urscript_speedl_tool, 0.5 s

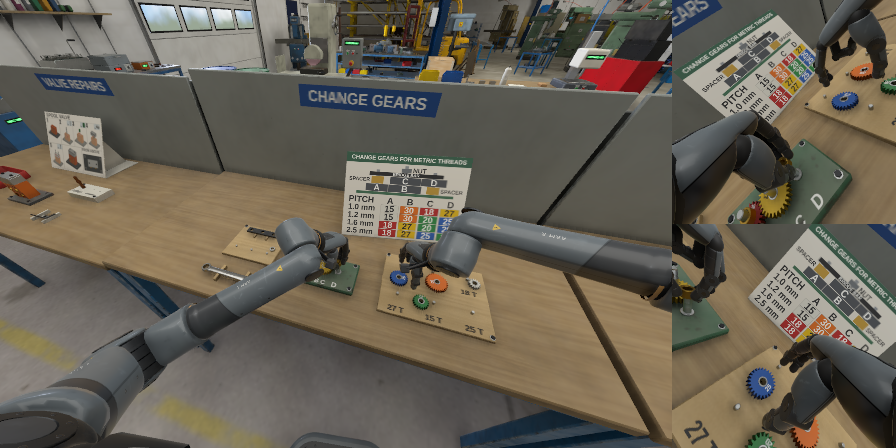R 210 528 385, 1 100 1, -3 -1 100, 72, tips 17 2 124, 28 91 125, 6 91 125, -13 40 66. L 9 530 418, 13 99 0, -57 8 -82, 10, tips 17 -33 123, 24 -57 124, 6 -63 125, -13 -42 57. Base. Head 7 42. Camera 601, 0 67 74, 100 0 0

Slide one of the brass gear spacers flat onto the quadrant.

speedl(in_tool([0.000, 0.000, 0.000, 0.00, 0.00, 0.00]), a=5) # right
rq_move(63) # right
set_thumb([0.000, 0.000, 0.000]) # right
set_index([0.000, 0.000, 0.000]) # right
set_middle([0.000, 0.000, 0.000]) # right
set_ring([0.000, 0.000, 0.000]) # right
speedl(in_tool([0.003, -0.002, 0.007, -0.16, -0.19, -0.02]), a=5) # left
rq_move(255) # left
set_thumb([0.000, 0.000, 0.000]) # left
set_index([0.000, -0.002, 0.001]) # left
set_middle([0.000, -0.002, 0.000]) # left
set_ring([0.000, 0.000, 0.000]) # left
set_base([0.000, 0.000, 0.000])
set_head([0.00, 0.00])
